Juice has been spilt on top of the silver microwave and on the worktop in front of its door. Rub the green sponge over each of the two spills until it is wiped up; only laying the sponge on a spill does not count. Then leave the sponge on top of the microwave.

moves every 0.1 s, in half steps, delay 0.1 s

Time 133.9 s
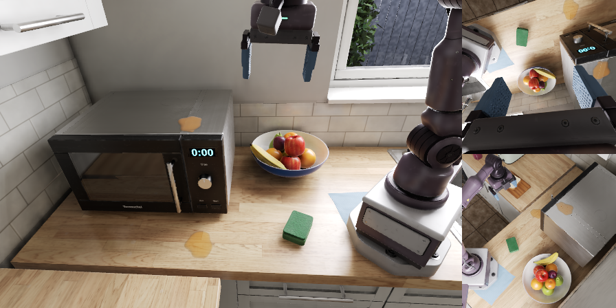C534 R517538366496600505401495514094e592506370

hold
R501516504498502501500
R500542508494504502500
R500570515492506502500
R501590518491510505500
R501602518489510505500
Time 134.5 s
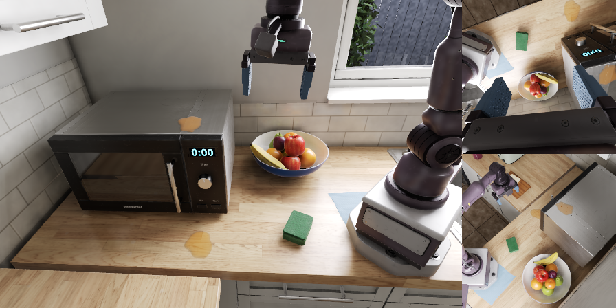C534 R517552368494600500402494519094e595506371

R502604520487510504500
R502606520487510504500
R503606522489512504500
R502604520489510504500
R502604520489510504500
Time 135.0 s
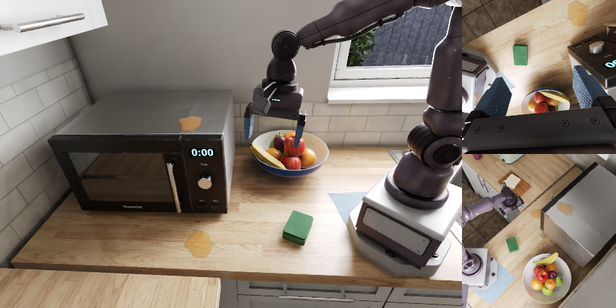C534 R518581374490599490405493529094e593506373

R506604519489510504500
R510602518487510504500
R515600516486510502500
R519598513488510502500
R524594511490510501500
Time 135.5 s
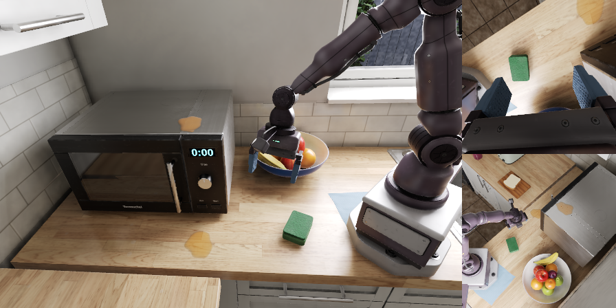C534 R521609378486597479408495539094e581510378

R532592509489510504500
R537588505489510504500
R542584502490508501500e460532552
R548578500490508501500
R553574496490508501500
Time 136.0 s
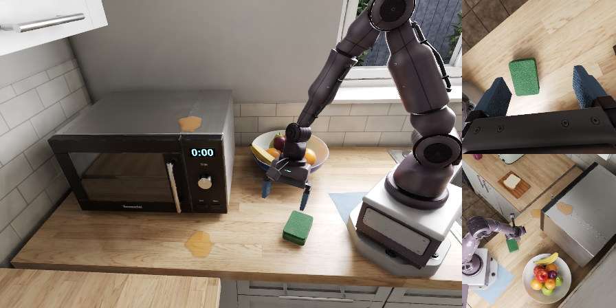C534 R531632380482594471412498547094e570518392

R551562495492506500500
R542546495494504500500
R527526498496502501500
hold
hold
